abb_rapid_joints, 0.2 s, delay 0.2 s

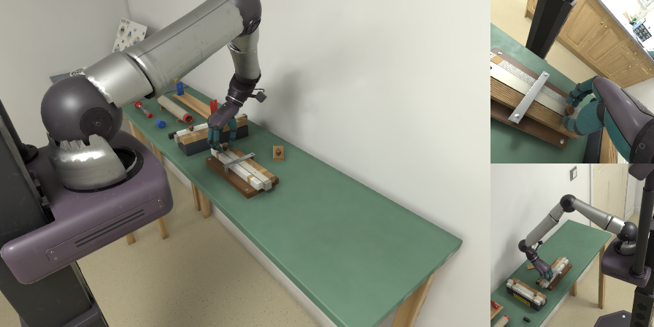R joints -4 73 35 69 -16 78 -141, 467 222 65, 0 0 -100, -100 8 0, 25, tips 15 26 124, 24 66 125, 7 67 125, -10 40 66, -21 39 59. Torso joints 832. Base. Camera -29 -531 594, 50 66 -56, 77 -63 -5
MoveAbsJ [-4.2,72.9,35.4,68.7,-16.0,78.4,-140.8], vmax, fine, tool0;
g_MoveTo 25.5;
Set_thumb [14.8,26.3,124.3];
Set_index [23.5,66.4,125.3];
Set_middle [6.6,67.1,125.3];
Set_ring [-9.7,40.0,66.3];
Set_little [-21.5,38.7,59.4];
Set_torso [831.7];
Set_base [0.0,0.0,0.0];

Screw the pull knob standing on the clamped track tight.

MoveAbsJ [-4.1,72.9,35.4,68.7,-15.9,78.4,-140.7], vmax, fine, tool0;
g_MoveTo 11.3;
Set_thumb [14.9,33.7,124.3];
Set_index [23.6,58.4,125.4];
Set_middle [6.6,58.5,125.4];
Set_ring [-9.7,40.2,65.6];
Set_little [-21.2,39.0,58.7];
Set_base [0.0,0.1,0.0];
